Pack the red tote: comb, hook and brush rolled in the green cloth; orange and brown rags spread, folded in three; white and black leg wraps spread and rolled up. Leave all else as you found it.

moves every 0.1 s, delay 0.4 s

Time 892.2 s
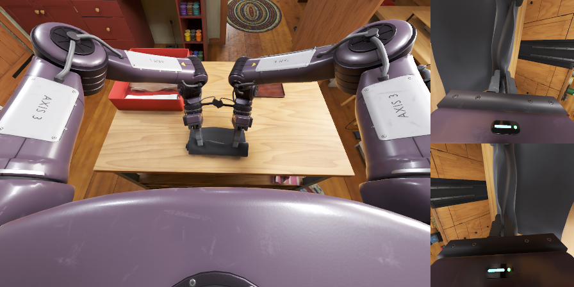C563 R517642323485574434500567574006e560548319 L483643325514574434500434425011e441549320 E500563

L500503503499499501500
hold
hold
L499503504500500500500
hold
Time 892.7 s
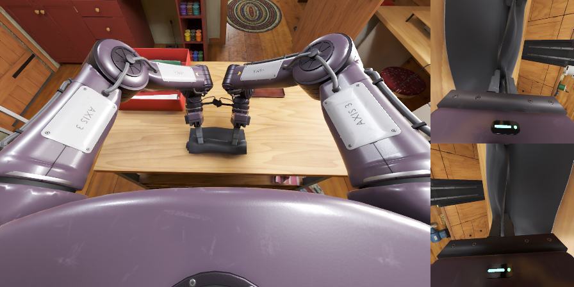C563 R517645326486569429501572569006e550551319 L483646328514569429500429430011e450553319 E500563

hold
L500503503
hold
R500504505 L500504504
R500505508 L500504505
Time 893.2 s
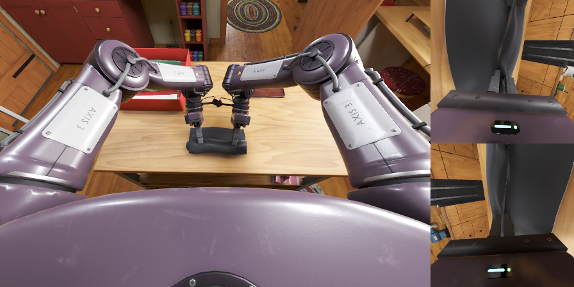C563 R517645326486569429501572570006e550551319 L483646328514569429500428430011e450553319 E500563

R500505508 L500504505
R500505508 L500505505
hold
R501504505500500501510
R501503504500500500503
R500503503500500500510 L500502503500500500509
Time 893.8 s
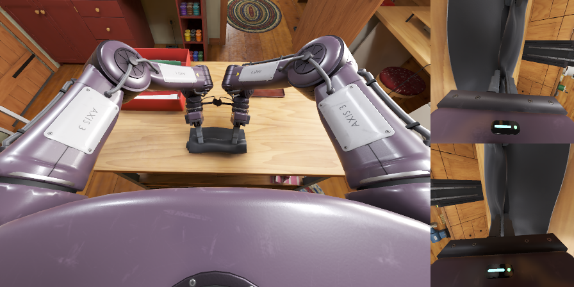C563 R517646328486569429501572569006e547552319 L483646329514569429500428430011e451554319 E500563

hold
R500502502
hold
hold
hold
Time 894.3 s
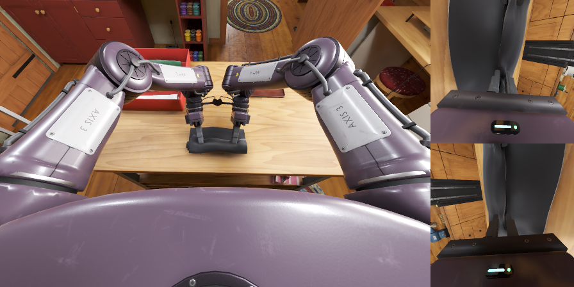C563 R517646328485569429500572570016e547552319 L483646329514569429500429430011e451554319 E500563

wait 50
L500502503
R500501506501500499500 L500501505501500500500
R500500509503500499500 L499500508503500500503
R500500510503500500500 L499500510503500500500
R500500509503501500503 L500500511503500500500
R500500509504500500500 L501500510504500500500
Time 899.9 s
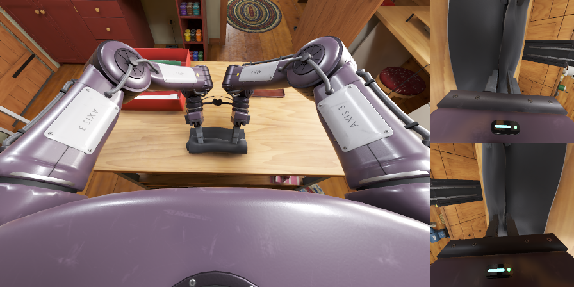C563 R517646328486569429500572570016e547552319 L483646329514569429500429430020e450553319 E500563

R500499510504500500507 L500499510504500500500
R500495510507500500500 L499495510507500500500
R499491510510500500512 L500491510510500501505
R499488511512500500500 L500488511512500501500
R500488509512500500503 L500488509512500500503
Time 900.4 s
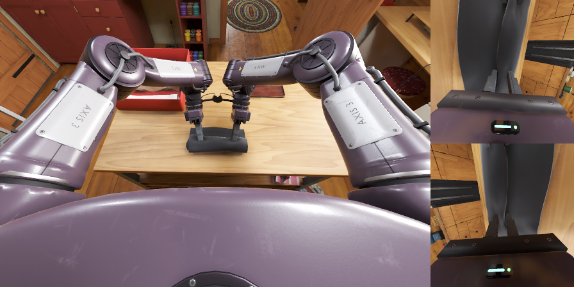C563 R517644332486574434500566575016e551549319 L483645332514574435500434425023e447551319 E500563

R500491503513500500500e542480492 L500491503513500500500
R500494497514500500503e542482489 L500494497514500500503
R500494494514500500500 L500494495514500500500
R500494494514500500500 L500494494514500500503
R500494494513500501500 L501493494514500500500
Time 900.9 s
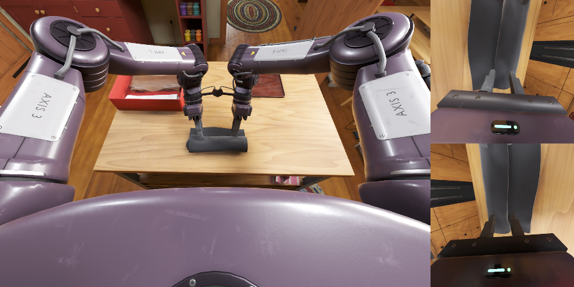C563 R517638336486586451500549587031e567541317 L483639336513586451500451413031e431543319 E500563

R500494494513500500506 L501494494513500500503
R500493494514500500500 L500494494513500500500
R500494493514500500500 L500494493514500500500
R500498492513500500500 L500498493513500500500
R500503492513500500500 L500503492512500500500
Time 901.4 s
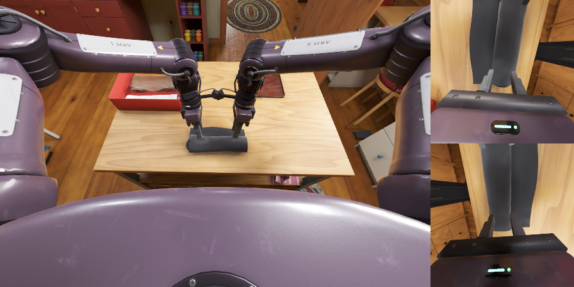C563 R517634332486596476500524597040e583535312 L483634332513596477500477403040e415538315 E500563

R500505492512500500500e511494492 L500505492513500500500e490494494
R500505492512500500500 L500505491513500500500e494494495
R500504491513500500500 L500504491512500500500e494494496
R500504491513500500500 L500504491512500500503e498497498
R500503491513500500500 L500504491513500500500
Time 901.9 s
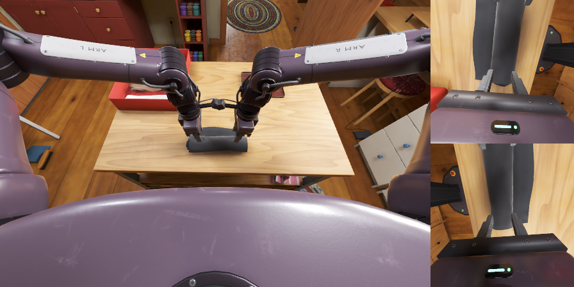C563 R517632327486599502501498600040e591533307 L483632328514599502500502400040e408535311 E500563

R500503492512500500500 L500504492512500500500
R499503496507500500500 L500502496507500500500
L500502499502500500503
hold
hold
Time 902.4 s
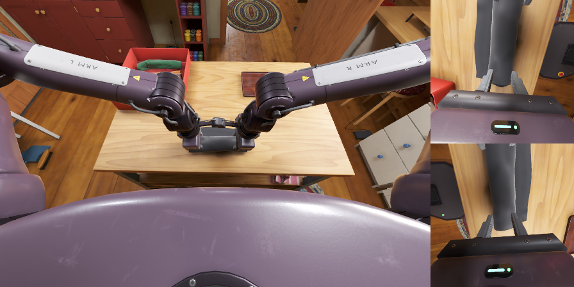C563 R517633322486595527501473596040e592533307 L483633322514595527500527404040e407535311 E500563

hold
hold
hold
R501511502500500500504 L500511503
R501521503500500500506 L499521504500500500503
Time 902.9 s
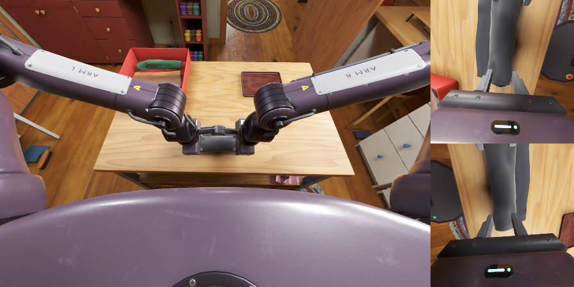C563 R517633321486594531501469595040e592533307 L483633321514594531500531405043e407535311 E500563

R501525504 L499525504
R501523505 L499523504
R501518503e496504503 L499518503
R500512503e497501502 L500513502
R500510503 L500511502
R500511503 L500511503
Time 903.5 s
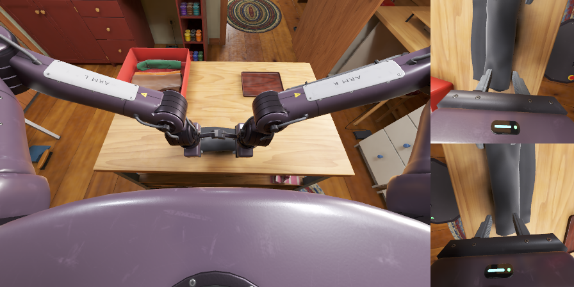C563 R517642322486594530501469595046e591539308 L482642323514594531500531405046e408541312 E500563

R500511503 L500511503e504500502
R500510503 L500510503e505500503
R500508502 L499507503e502499501
R501505501499500500496 L499504502500500500496
R501504499 L499504501
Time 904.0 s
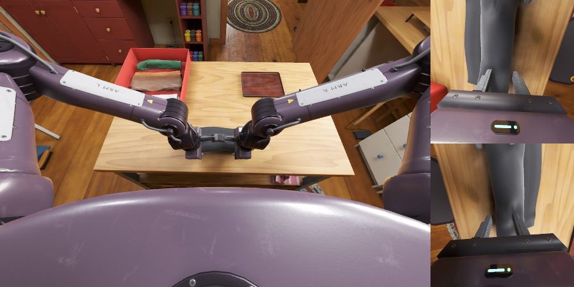C563 R517648323486594531501469595046e590542310 L483648323514594531500531405046e410544313 E500563

L500504500
R500505498 L500504499
R500505498499500499496 L499505498
R501505497 L499505497498500500496
R501505497499500500496 L499505497
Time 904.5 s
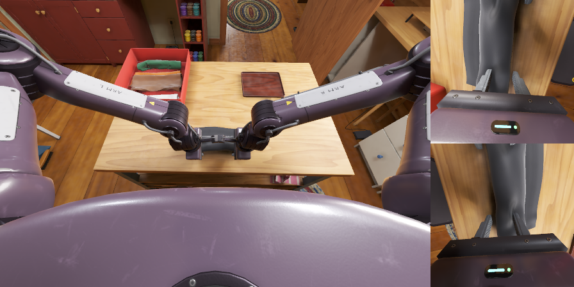C563 R517649323486594531501468595043e590543310 L483649324514594532500532405043e410544314 E500563

R501505497 L499505497498500501496
R501505497498500500496 L499506496
R501505497 L499506496499500500496
R501505496498500499496 L499506496
R501506496 L499507496498500500496
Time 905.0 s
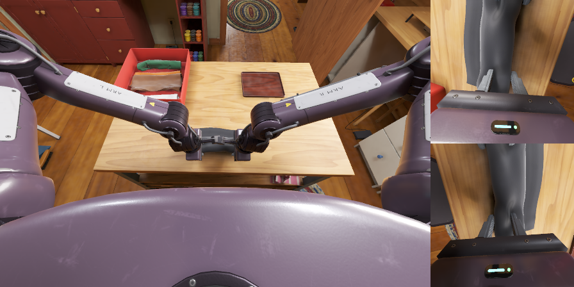C563 R517649322486594532501468595034e590543310 L483649323514594532500532405036e410544314 E500563

R501506497498500499496 L499507496
R501506497 L499507497498500501496
R501506498498500500496
R501506498 L499507498497500500496
hold
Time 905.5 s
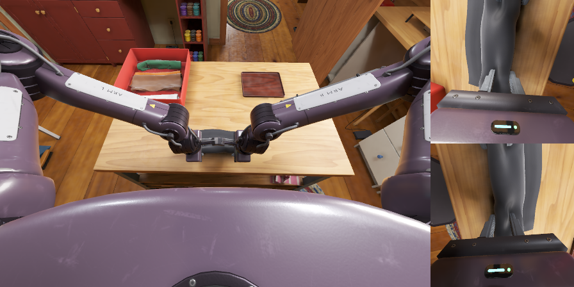C563 R517649321486594532501468595030e589543310 L483649322514593533500533406032e410545314 E500563

hold
R501499499496500499496 L499500499496500501500
R501492500494500499500 L499493500494500501496
R501489502494500500496 L499490502494500500500
R500487503494500500500 L499487504494500500496
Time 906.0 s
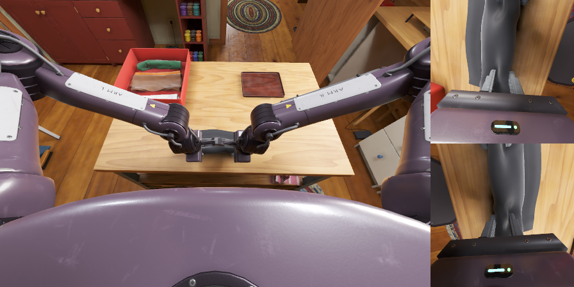C563 R517649321486594532501468595029e590544310 L483649322514594532500533405029e410545314 E500563

R500485504495500500496e502484496 L499485504494500500500
R500484505495500500500 L500485504495500500496
R500483505496500500496 L500483505497500500500
R500481507498500500500 L500480507498500500496
R500480508498499500496 L500480508498500500500
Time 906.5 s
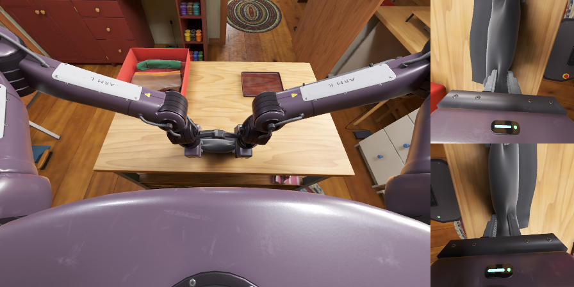C563 R517642321486596523501477597020e591538308 L482642322514596523500523403022e408540312 E500563

R500479508 L500480508498500500496
R500479508498500499500 L500479509e498482494
R500479509 L500479509499500500496
R499477515499500500496 L499478514
R498476520e500483494 L498476520499500500497
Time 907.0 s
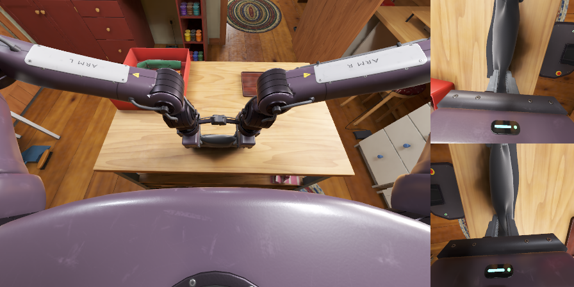C563 R518630325485597519500481598017e593532305 L483630325514597519500519402014e406534310 E500563

R497475522500500500506e498482494 L497475522499500500506
R497476522e498484494 L498475522
R497475522 L498475522
R497474522 L498474522
R498475522 L498475522
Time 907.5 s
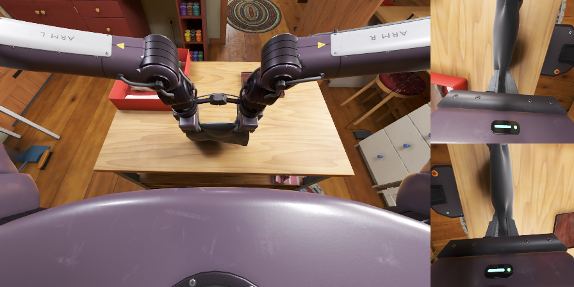C563 R517616333486598517500483599016e593525303 L482617333514597517500517402013e404527307 E500563

R498475522 L498475522
R497475522 L497475522e502483493
R497477521 L498476521
R499486513 L499486513
R500497505
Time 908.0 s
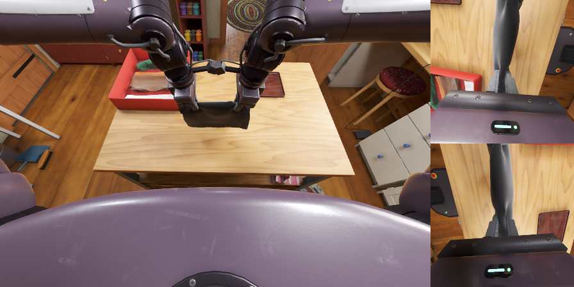C563 R516601344486597517500483598016e590519302 L481602345514597517500517402013e405521305 E500563

R500501502
hold
hold
hold
R500502502
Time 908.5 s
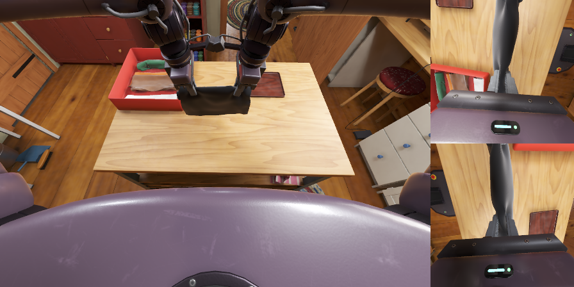C563 R515594349486598517500483598016e587516302 L480595350514597517500517402013e407518304 E500563

hold
R499502502
hold
hold
R500501502
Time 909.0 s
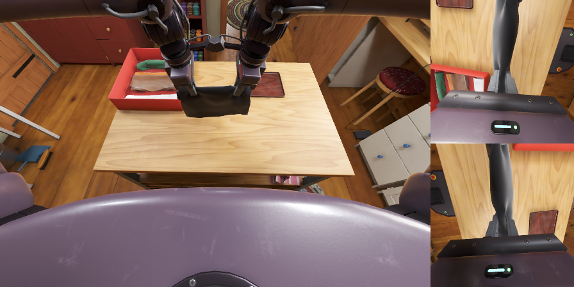C563 R515595349486597517500483598016e587516302 L480595350514597517500517402013e407518304 E500563

hold
hold
hold
hold
hold
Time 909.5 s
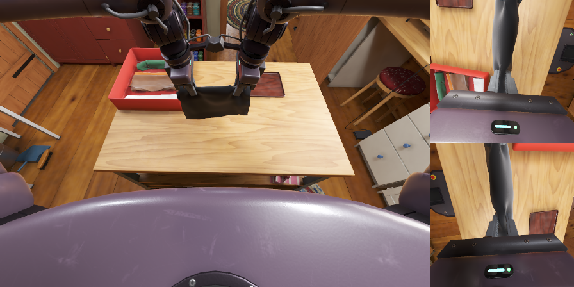C563 R515595349486597517500483598016e587516303 L480595350514597517500517402013e407518304 E500563

hold
hold
hold
hold
hold
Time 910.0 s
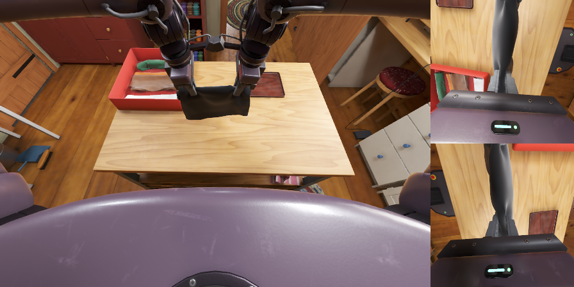C563 R515595349486597517500483598016e587516303 L480595350514597517500517402013e407518304 E500563

B500501500
B500506500
B500516500
L498501502500500500500 B500527500
B500537501
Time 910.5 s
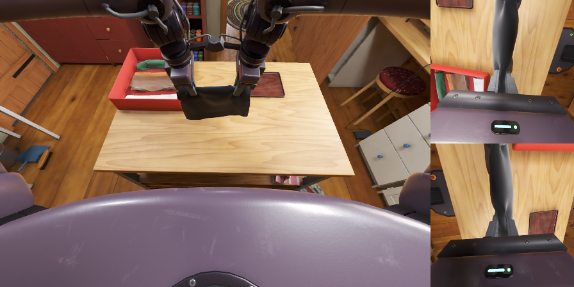C563 R515595349486597517500483598016e587516303 L480595350514597517500517402013e407518304 E500563

B500545501
B499551501
B499556501
B500560500
B501561500
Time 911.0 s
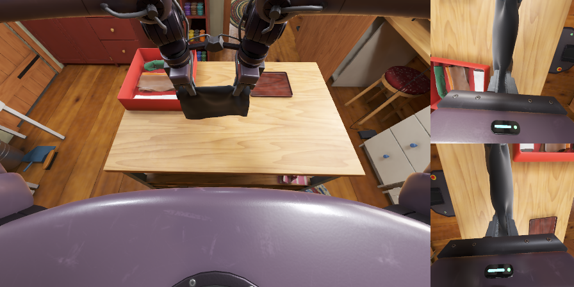C563 R514595349486597517500483598016e586516303 L479595350514597517500518402013e406518304 E500563

B500560500
B499557501
B499552501
B500546501
B500540501
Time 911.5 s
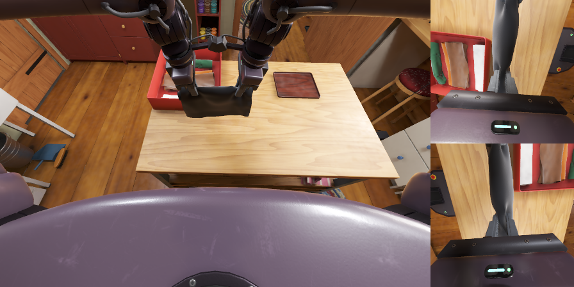C563 R518594347486598517500483598016e593516298 L483594347514597517500518402013e411516301 E500563

B500531501
B500520500
R504501500 B500509500
hold
hold
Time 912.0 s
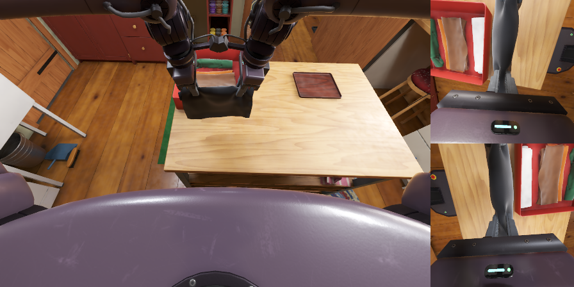C563 R518594347486598517500483599016e595516298 L483595347515597517500517402013e414516302 E500563

hold
hold
hold
hold
hold
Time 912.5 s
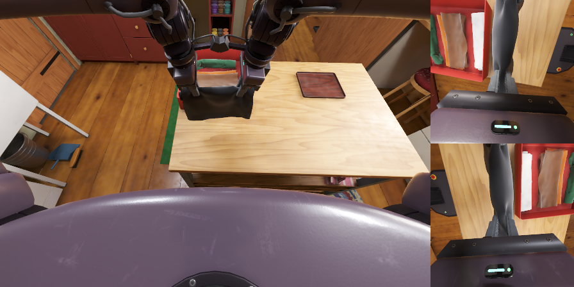C563 R517594347486597517501483598016e592516298 L482594347514597517500518402013e410516302 E500563

L502501501
hold
L501501501
hold
hold
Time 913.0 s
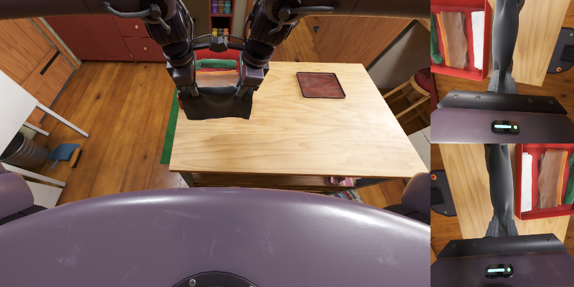C563 R517594347486598517500483598016e592516298 L482594347514597517500518402013e411516302 E500563

hold
hold
hold
hold
hold
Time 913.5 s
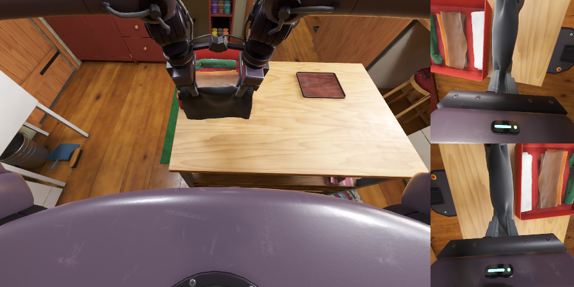C563 R517594347486598517500483598016e592516298 L482594347514597517500518402013e411516302 E500563

hold
hold
hold
hold
hold
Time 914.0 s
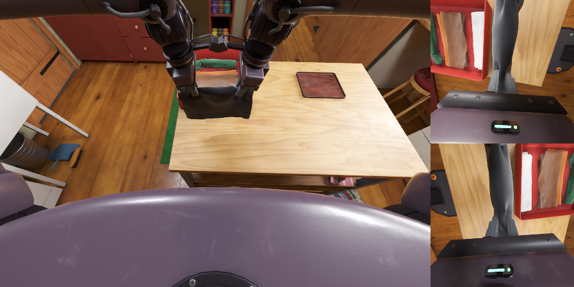C563 R517594347486598517500483598016e592516298 L482594347514597517500518402013e411516302 E500563

hold
hold
hold
R501501520501500500500 L500501521501500500500
R500501540503500500500 L500501540503500500500
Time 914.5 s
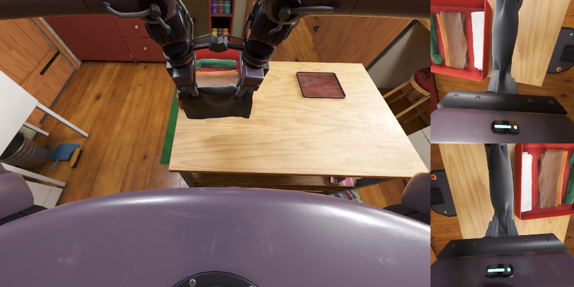C563 R517594347486598517500483598016e592516298 L482594347514597517500518402013e411516302 E500563

R499502548503500500500 L499502548503500500500
R499502548504500500500 L499502548504500500500
R500501546504501500500e473499511 L499500547504500501500e512501506
R500501545504501500500 L500499545504501501500e515500506
R500500545504500500500 L500500545504500500500e516503507
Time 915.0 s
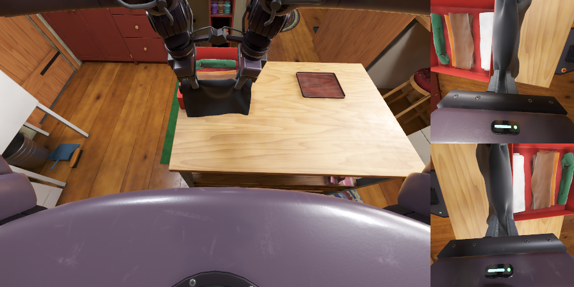C563 R517594360486597520500480598016e586517302 L482594361515597520500520402013e415517305 E500563

R500502545504500500500 L499502546504500500500
R500507542505500500500 L499507543504500500500
R501512538506500500500 L501512538505500500500
R501514535505500500500 L501514535506500500500
R501514534505500500500 L501514534505500500500
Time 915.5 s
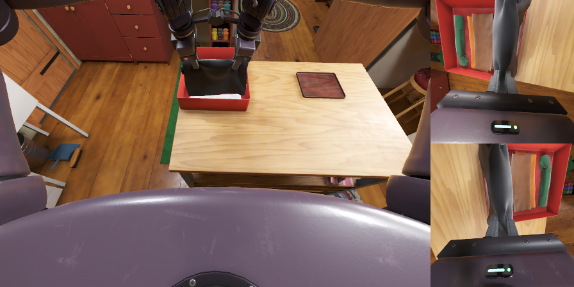C563 R516594385486596526501474597016e572519308 L481594385514595526499527404013e428520310 E500563

R501515535505500500500 L501514535505500501500
R502515534505500500500 L502515534505500501500
R502516525504500500500 L502516525504499500500
R502516515503500500500 L501516515
R501516510503501500506 L500516511502500500500
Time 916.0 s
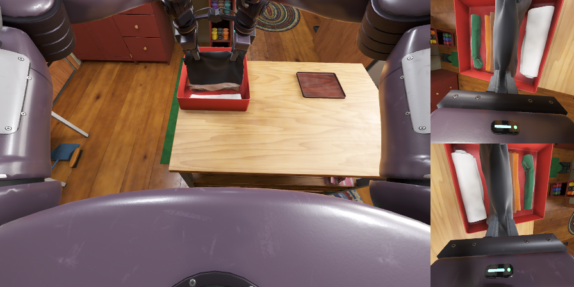C563 R516601404487593534501466594016e560528313 L482601404515593534498535406013e441528314 E500563

R501516509 L501516511
R502517510502500500500 L501517511502500500500
R502516510 L501517510
R501515502500500500500 L501514504500500500500
R501512495499500500500 L501512497498500501500
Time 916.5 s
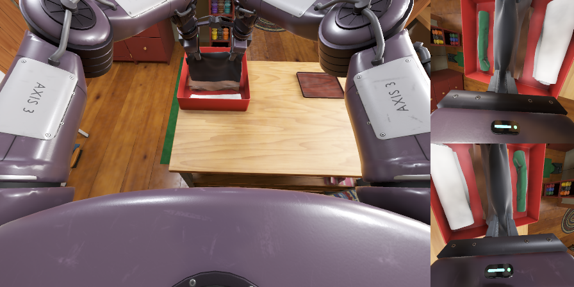C563 R517609413487591539501461592016e553537315 L482609413515591539499539408013e448537316 E500563

R501511492498500500500 L501511493498500501500
R502510492498500500500 L502511492498500500500
R501511492498500501500 L501511493498500500500
R501512492497500501500 L501512494497500500500
R501512492497500500500 L501512494497500500500
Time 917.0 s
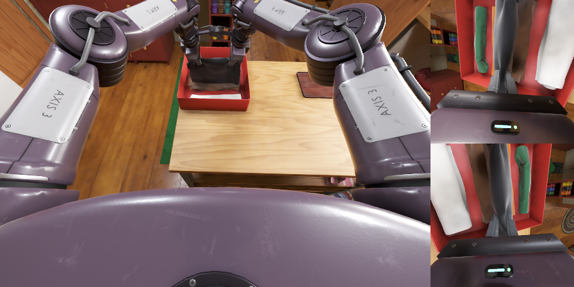C563 R517616413487591538501461592015e552541316 L482616413514591538498539408012e449541316 E500563

R501511492498500500500 L501511493497500500500
R501510492497500500500 L501510493497500500500
R501509492496500500500 L501509493497500500500
R501509492496500500500 L501509493496500500500
R501509492496500500500 L500509493496499501500
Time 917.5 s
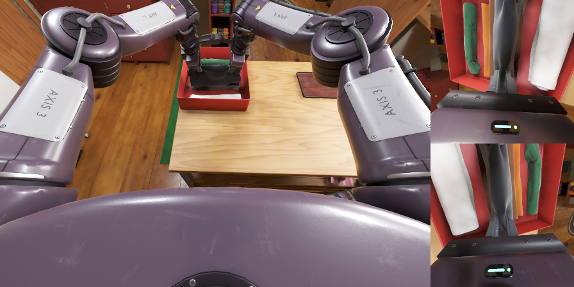C563 R516621408486593535501465594015e555541316 L482621408515593534499534406012e446542317 E500563

R502509492496500500500 L501508493496500501500
R502508492496500500500e495497500 L502508493496500500500
R501508492496500500500 L501508493497500500500
R501508492497500500500 L500509493497500500500e492496499
R501510492496500500500 L500509494496500500500e497499499
